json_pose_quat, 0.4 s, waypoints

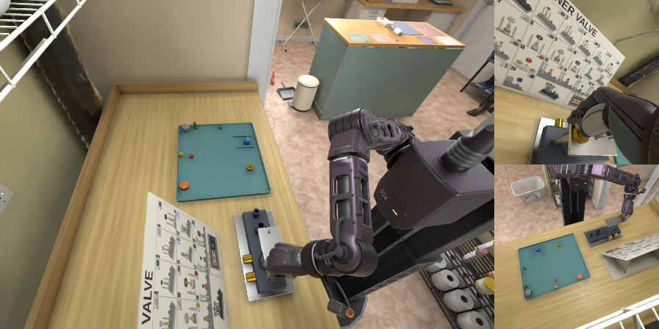R 516 151 159, 1 0 -100, 91 -41 1, 0, tips 12 45 99, 18 40 105, 5 43 105, -8 36 47, -18 35 43. Base. Camera 656 283 723, -17 -63 -76, -98 16 9
{"arm": {"position": [0.516, 0.151, 0.159], "rotation": [0.002, 0.839, 0.544, 0.007], "gripper": 0.000, "thumb": [0.012, 0.045, 0.099], "index": [0.018, 0.040, 0.105], "middle": [0.005, 0.043, 0.105], "ring": [-0.008, 0.036, 0.047], "little": [-0.018, 0.035, 0.043]}, "base": [0.000, 0.000, 0.000]}

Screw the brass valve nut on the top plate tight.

{"arm": {"position": [0.516, 0.153, 0.160], "rotation": [0.001, 0.838, 0.545, 0.004], "thumb": [0.010, 0.034, 0.100], "index": [0.022, 0.046, 0.106], "middle": [0.005, 0.045, 0.105], "ring": [-0.008, 0.035, 0.052], "little": [-0.018, 0.033, 0.047]}}
